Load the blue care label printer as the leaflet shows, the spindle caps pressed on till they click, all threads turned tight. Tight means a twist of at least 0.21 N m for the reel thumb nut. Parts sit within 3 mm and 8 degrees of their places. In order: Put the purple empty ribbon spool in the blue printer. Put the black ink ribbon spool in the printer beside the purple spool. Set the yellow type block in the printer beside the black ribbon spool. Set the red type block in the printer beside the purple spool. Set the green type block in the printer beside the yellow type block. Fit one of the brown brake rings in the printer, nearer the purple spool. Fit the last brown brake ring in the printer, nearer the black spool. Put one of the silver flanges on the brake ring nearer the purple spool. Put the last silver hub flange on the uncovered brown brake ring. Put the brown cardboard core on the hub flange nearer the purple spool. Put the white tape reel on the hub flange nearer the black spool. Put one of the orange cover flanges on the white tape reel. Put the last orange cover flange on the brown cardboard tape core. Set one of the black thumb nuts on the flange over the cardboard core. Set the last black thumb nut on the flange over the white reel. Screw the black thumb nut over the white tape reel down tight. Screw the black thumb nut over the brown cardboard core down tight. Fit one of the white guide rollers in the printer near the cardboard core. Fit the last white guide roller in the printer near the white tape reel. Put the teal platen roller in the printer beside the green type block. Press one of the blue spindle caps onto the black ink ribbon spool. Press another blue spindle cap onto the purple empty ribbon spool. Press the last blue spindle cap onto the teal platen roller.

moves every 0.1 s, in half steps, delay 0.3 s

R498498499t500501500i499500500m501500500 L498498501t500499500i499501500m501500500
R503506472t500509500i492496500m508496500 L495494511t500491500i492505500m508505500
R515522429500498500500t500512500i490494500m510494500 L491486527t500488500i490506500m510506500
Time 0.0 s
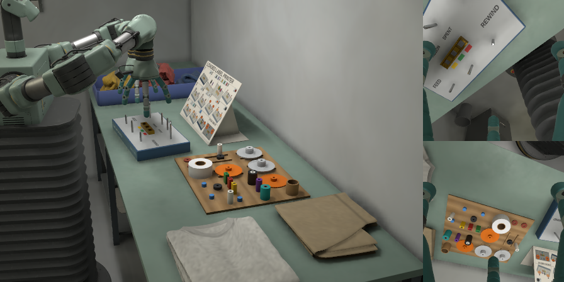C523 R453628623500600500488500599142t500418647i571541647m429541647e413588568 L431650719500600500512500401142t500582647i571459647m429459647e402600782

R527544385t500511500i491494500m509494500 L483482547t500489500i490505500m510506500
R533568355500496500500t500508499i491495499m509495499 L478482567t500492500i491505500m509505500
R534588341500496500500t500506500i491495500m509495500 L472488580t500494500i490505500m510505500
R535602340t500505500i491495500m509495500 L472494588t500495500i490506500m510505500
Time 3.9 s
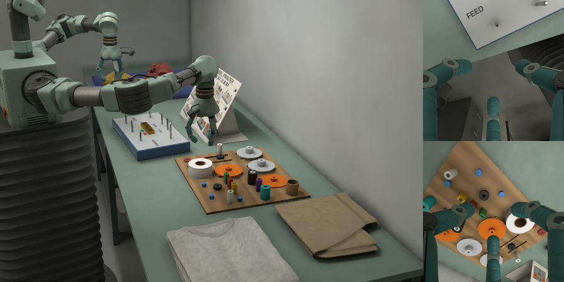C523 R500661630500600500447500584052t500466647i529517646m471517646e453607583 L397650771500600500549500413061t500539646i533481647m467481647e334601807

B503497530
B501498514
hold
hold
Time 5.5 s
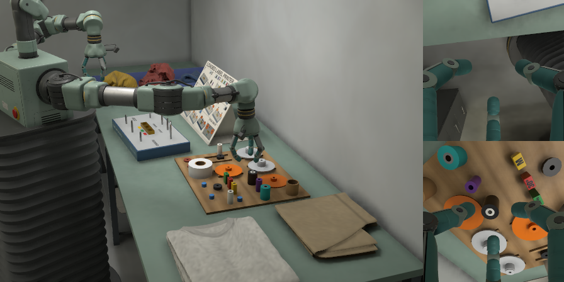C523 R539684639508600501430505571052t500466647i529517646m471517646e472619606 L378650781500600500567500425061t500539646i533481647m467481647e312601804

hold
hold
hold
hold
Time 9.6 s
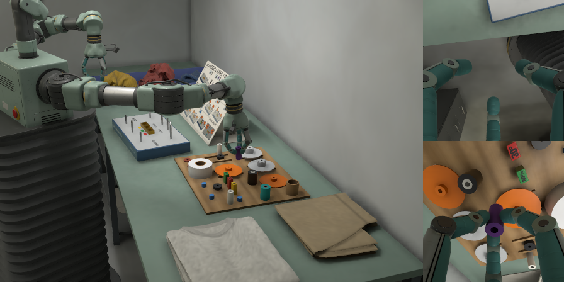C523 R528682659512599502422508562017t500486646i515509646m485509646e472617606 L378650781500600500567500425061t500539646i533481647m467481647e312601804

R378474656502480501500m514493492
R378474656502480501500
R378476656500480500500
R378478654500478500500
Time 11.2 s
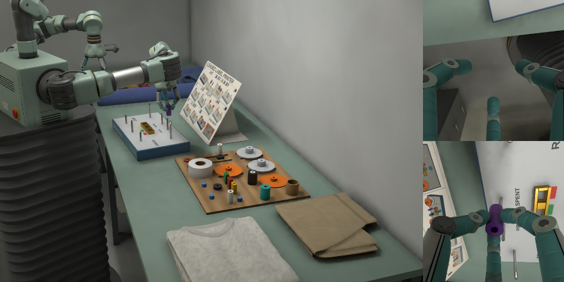C523 R458675749510599506402508521016t500486646i515509646m485509646e465612675 L377650781500600500567500425061t500539646i533481647m467481647e312602804

hold
hold
hold
hold
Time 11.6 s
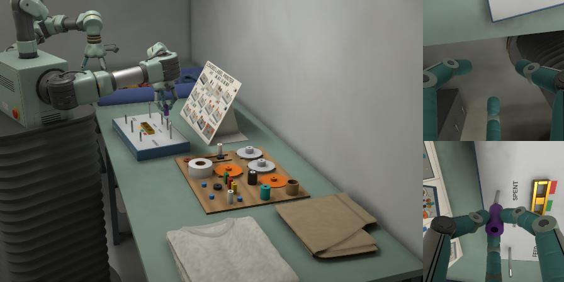C523 R456676751510599507402508517016t500486646i515509646m485509646e464613678 L378650781500600500567500425061t500539646i533481647m467481647e312602804

R502498494
R502498492
R502498492
R502498492
hold
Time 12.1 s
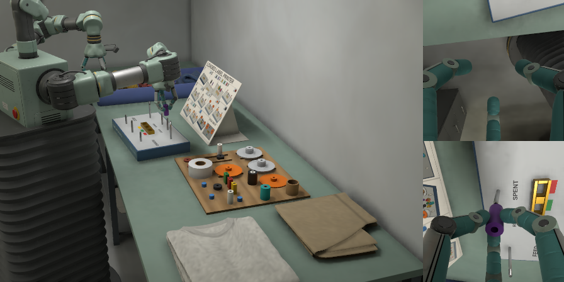C523 R456676751510599507402508517016t500486646i515509646m485509646e464613678 L378650781500600500567500425061t500539646i533481647m467481647e312602804

hold
hold
R502502499497500503500t500509496i486494493
R504508499494500507500
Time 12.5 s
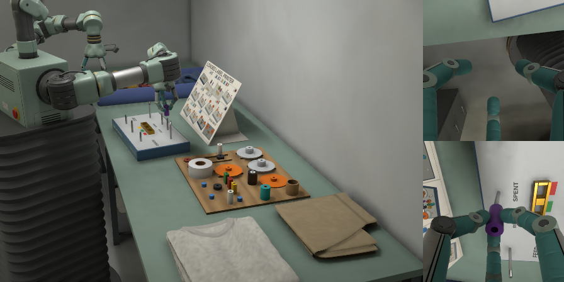C523 R456676751510599507402508517016t500486646i515509646m485509646e464613677 L378650781500600500567500425061t500539646i533481647m467481647e312602804

R504514499
R504516499497500505500
R503516497
R501514496
R499510496
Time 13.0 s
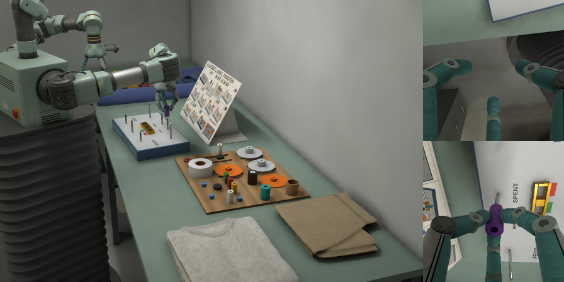C523 R457677751507600505402506517017t500486646i515509646m485509646e464613678 L378650781500600500567500425061t500539646i533481647m467481647e312602804

hold
hold
hold
hold
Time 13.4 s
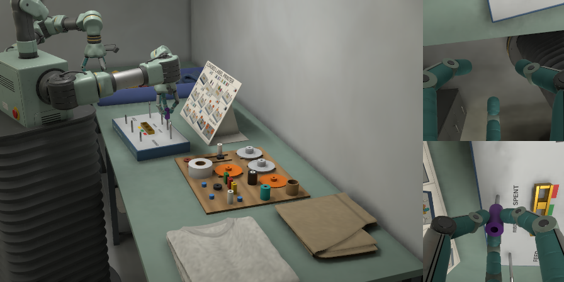C523 R457680751506600504402505517017t500486646i515509646m485509646e464615678 L378650781500600500567500425061t500539646i533481647m467481647e312602804

R499520496
R499544496
R499564496
R501570498
R501554498
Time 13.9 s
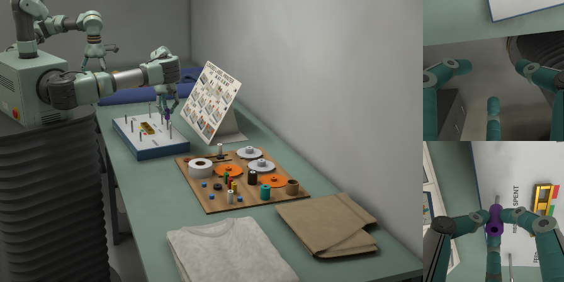C523 R457680751506600504402505517017t500486646i515509646m485509646e464616678 L378650781500600500567500425061t500539646i533481647m467481647e312602804

R501534498
R499514498
R499504496
hold
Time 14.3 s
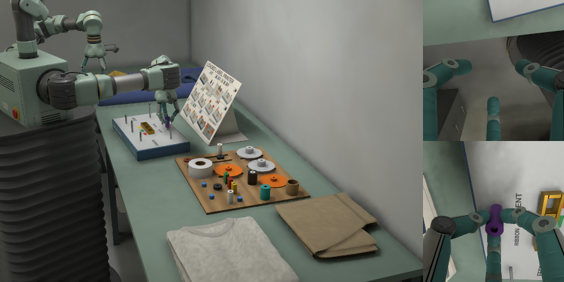C523 R457691751506600504402505517017t500486646i515509646m485509646e464622679 L378650781500600500567500425061t500539646i533481647m467481647e312602804

hold
hold
R499498498t500507497i489495495m510495496
Rt500502499i496498499m503498499
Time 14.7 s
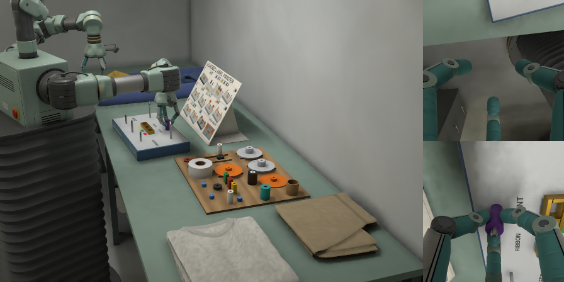C523 R457693751506600504402505517017t500486646i515509646m485509646e464624679 L378650781500600500567500425061t500539646i533481647m467481647e312602804

R499490498t500499500i501500500m499500500
R499476498t500498500i502501500m498501500
R501448498t500497500i503502500m498502500
R504420493t500496500i503502500m497502500
R520408472t500486500i510506500m490506500
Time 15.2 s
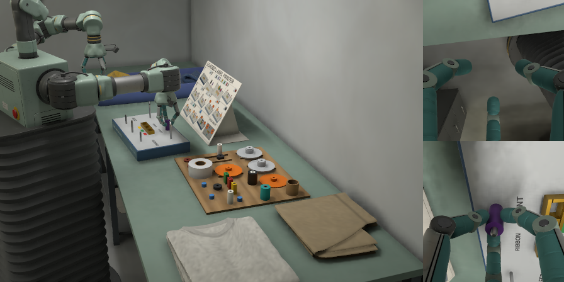C523 R457693751506600504402505517019t500485647i516509647m484509646e464624679 L378650781500600500567500425061t500539646i533481647m467481647e312602804

R540408444t500479500i516509500m483509500
R568422410498500499500t500480500i515509500m484509500
R589438385t500488500m490505500
R606460367
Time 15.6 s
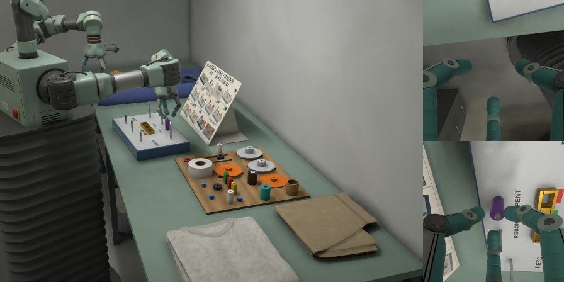C523 R459682749506600504402506517036t500475647i522513647m478513646e464618678 L378650781500600500567500425061t500539646i533481647m467481647e312602804

R613478358i502501500
R614498354i501500500
R614512354
R614524354498500501500
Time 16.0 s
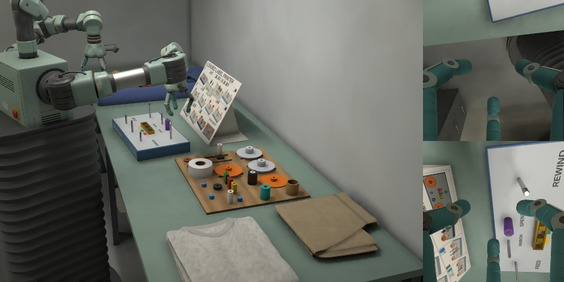C523 R470673736507600504402506517065t500459647i535520647m465520647e470610663 L378650781500600500567500425061t500539646i533481647m467481647e312602804

R614528354
R614530354
R614532354498500499500
R614534354
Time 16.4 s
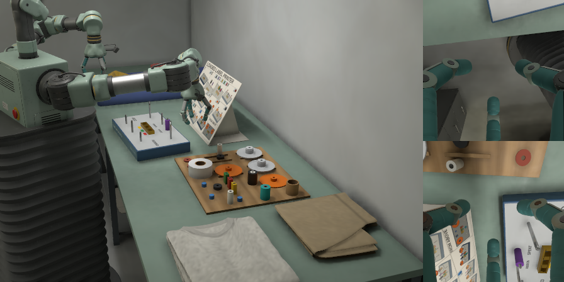C523 R490674711506600504402505517066t500459647i535520647m465520647e475611641 L378650781500600500567500425061t500539646i533481647m467481647e312602804

R613534356
R611536356
R611536358
R613538358497500497500
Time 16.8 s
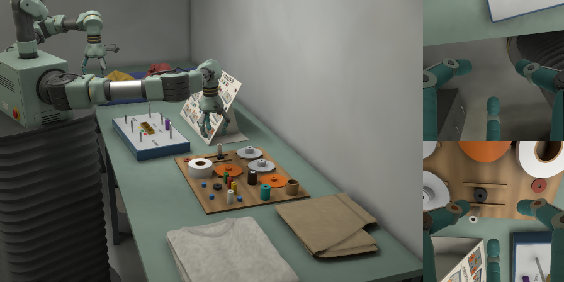C523 R506679692506600503402505517066t500459647i535520647m465520647e475614625 L378650781500600500567500425061t500539646i533481647m467481647e312602804

R610540360
R601540370
R587538385
R567532412498500499500
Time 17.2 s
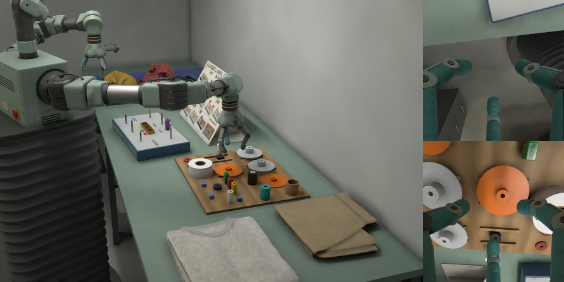C523 R526686667506600502402505517066t500459647i535520647m465520647e474618615 L378650781500600500567500425061t500539646i533481647m467481647e312602804

R545526440
R523516467
hold
hold
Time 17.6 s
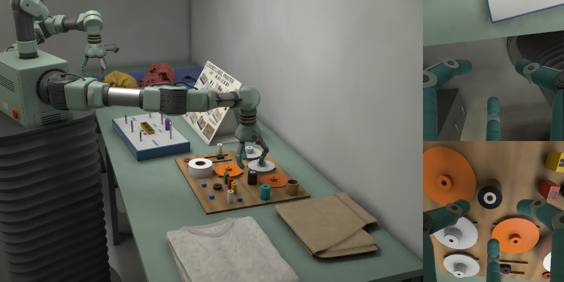C523 R540692650506600501402505517066t500459647i535520647m465520647e474622616 L378650781500600500567500425061t500539646i533481647m467481647e312602804

hold
hold
hold
hold
R495496503
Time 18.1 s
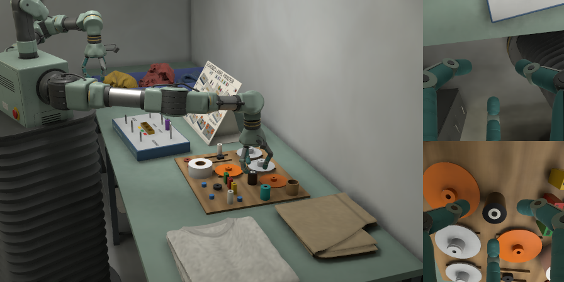C523 R543694647506600501402506517066t500459647i535520647m465520647e475624618 L378650781500600500567500425061t500539646i533481647m467481647e312602804

R495496505
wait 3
R496508499t500502500i498499500m502499500
R494518498t500505500i496497500m504498500
R494530498t500505500i496497500m504498500
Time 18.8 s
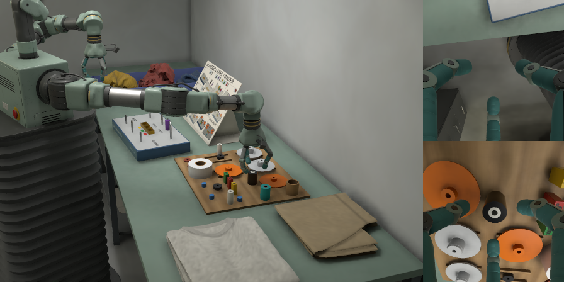C523 R542694647506600501402506517066t500459647i535520647m465520647e475624619 L378650781500600500567500425061t500539646i533481647m467481647e312602804

R494532498499502498500t500505500i495497500m504498500
R496532499t500505500i495498500m504498500
R496526499t500505500i495498500m504498500
R497518497t500505500i495497500m504498500
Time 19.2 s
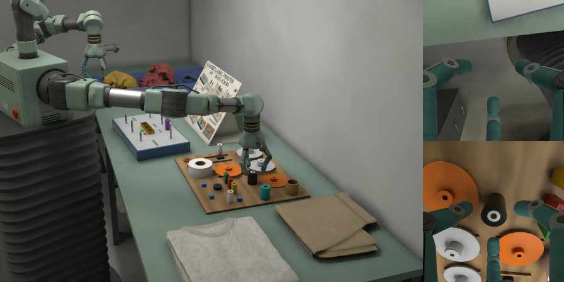C523 R542697647506600501402506517057t500464647i532518647m468518647e475625619 L378650781500600500567500425061t500539646i533481647m467481647e312602804

R496512499t500505500i496497500m504497500
Rt500505500i496497500m504497500
Rt500505500i495497500m504497500
Rt500505500i495498500m504498500
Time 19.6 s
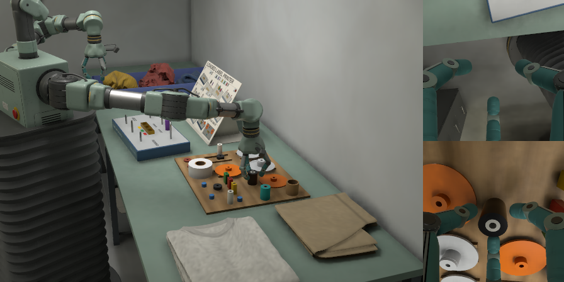C523 R542702647507600500402507518046t500470647i526515647m473516647e475628619 L378650781500600500567500425061t500539646i533481647m467481647e312602804

Rt500505500i495498500m504498500
Rt500503500i495497500m504498500
Rt500503499i496497499m503498499
Rt500508496i490493494m510494495
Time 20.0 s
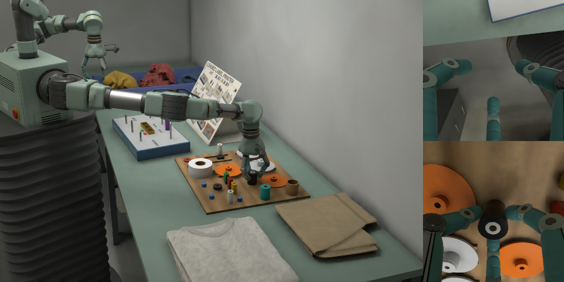C523 R542703647507600500402507518035t500476647i521513647m477513647e475629619 L378650781500600500567500425061t500539646i533481647m467481647e312602804

R496494499t500514494i483490491m516491492
R496484499t500515493i482490490m518490491
R496464499
R496434499t500512495i486491493m515492493
R490408506t500509497i489492495m512494495
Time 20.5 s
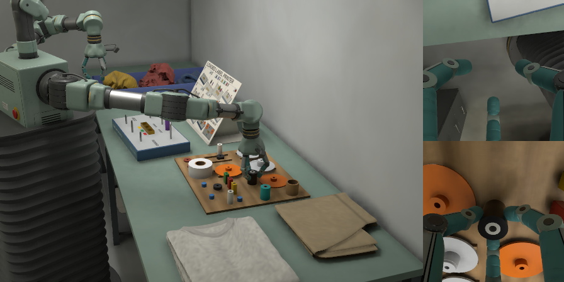C523 R542703647507600500402507518031t500477647i520511647m478512646e475629619 L378650781500600500567500425061t500539646i533481647m467481647e312602804

R474408528500498500500
R451422559500496500500e497450489
R423442595500494500500t500510496
R403454621500492500500
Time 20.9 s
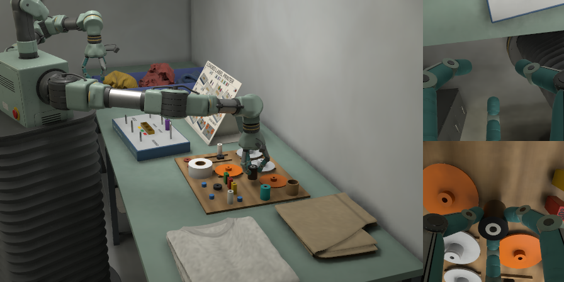C523 R542698647507600500402507518030t500478646i519512646m478512646e474625618 L378650781500600500567500425061t500539646i533481647m467481647e312602804

R390462638
R385466643500494500500
R384470647499494502500
R384470647499492502500
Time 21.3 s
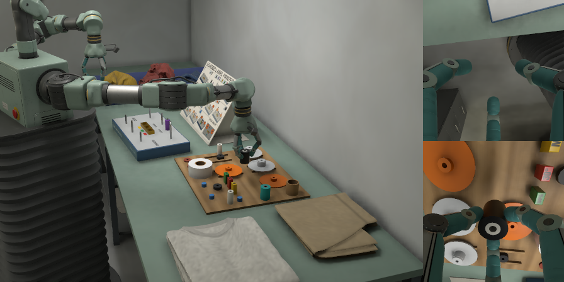C523 R535686656507600500401507516031t500477647i519512646m479512646e474617615 L378650781500600500567500425061t500539646i533481647m467481647e312601804

R384472645i488492494m513493494
R384474645502492501500m512494495
R384476645502494501500
R384478647502494501500
